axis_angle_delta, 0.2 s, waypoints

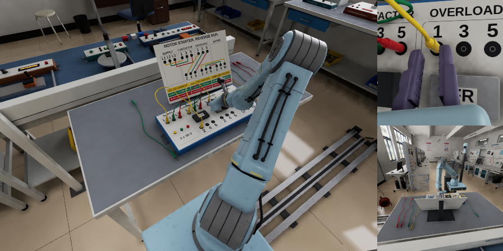R 527 -322 874, 79 15 -60, 18 -98 -1, 19. Base. Head -32 49. Camera 7 143 1480, 56 -34 -76, -52 -85 0

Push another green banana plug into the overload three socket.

position: -2.0 -0.4 3.8; rotation: -0.38 0.23 0.89 1.1
base: 0.0 0.0 0.0
